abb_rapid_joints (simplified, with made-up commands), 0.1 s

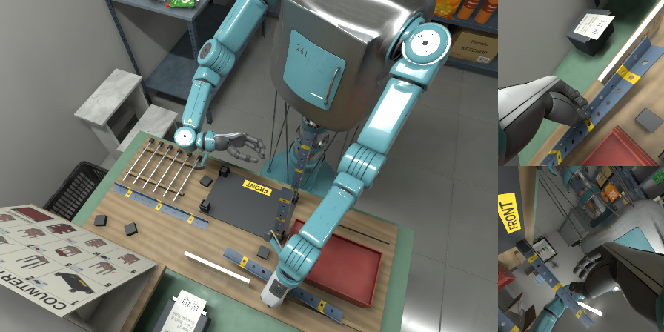R joints 53 8 -64 44 -45 99 -27, 391 51 1021, -11 99 8, -98 -10 -15, 16, tips 16 31 124, 24 62 125, 7 62 125. L joints 51 12 0 49 6 -77 6, 598 339 926, -29 -7 -96, -93 -23 30, 0, tips 16 -41 124, 25 -53 126, 6 -52 125. Torso joints 417. Base. Camera 736 390 1785, -34 -37 -86, -73 69 -1
T_ROB_R: MoveAbsJ [53.3,7.7,-63.8,43.6,-45.4,99.3,-26.6], v10, fine, tool0;
T_ROB_R: g_MoveTo 16.3;
T_ROB_R: Set_thumb [15.5,30.9,124.0];
T_ROB_R: Set_index [23.9,62.2,125.0];
T_ROB_R: Set_middle [6.5,62.2,125.0];
T_ROB_L: MoveAbsJ [50.6,11.6,0.3,48.9,5.7,-77.1,5.9], v10, fine, tool0;
T_ROB_L: g_MoveTo 0.0;
T_ROB_L: Set_thumb [16.4,-41.4,124.4];
T_ROB_L: Set_index [25.0,-52.9,125.8];
T_ROB_L: Set_middle [6.5,-52.4,124.9];
Set_torso [417.0];
Set_base [0.0,0.0,0.0];

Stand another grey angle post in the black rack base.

T_ROB_R: MoveAbsJ [53.2,7.8,-63.8,43.8,-45.4,99.3,-26.6], v10, fine, tool0;
T_ROB_R: g_MoveTo 16.5;
T_ROB_R: Set_thumb [15.6,31.1,124.0];
T_ROB_R: Set_index [23.9,61.4,125.0];
T_ROB_R: Set_middle [6.7,62.4,124.9];
T_ROB_L: MoveAbsJ [53.1,12.7,0.0,51.6,6.8,-83.5,2.9], v200, fine, tool0;
T_ROB_L: Set_thumb [19.3,-64.0,114.2];
T_ROB_L: Set_index [20.7,-39.4,120.0];
T_ROB_L: Set_middle [5.4,-42.9,119.8];
Set_base [0.1,0.0,0.0];
